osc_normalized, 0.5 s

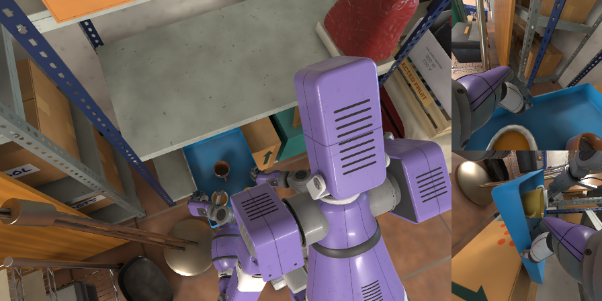R 381 48 470, 71 0 -70, 0 100 -1, 0, tips 16 40 124, 22 52 125, 3 52 125, -13 53 121. L 388 308 477, 66 -17 -73, -11 -99 12, 0, tips 15 -37 123, 21 -50 124, 5 -50 124, -13 -50 122. Camera 69 298 1702, 34 -12 -93, -37 -93 -1

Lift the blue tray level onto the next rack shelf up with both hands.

[0.002, 0.003, 0.004, 0.000, 0.000, 0.000, 1.00, 0.000, 0.000, 0.000, 0.000, 0.000, 0.000, 0.000, 0.000, 0.000, 0.000, 0.000, 0.000, 0.000, 0.000, 0.000, 0.000, 0.000, 0.000, 1.00, 0.000, 0.000, 0.000, 0.000, 0.000, 0.000, 0.000, 0.000, 0.000, 0.000, 0.000, 0.000]
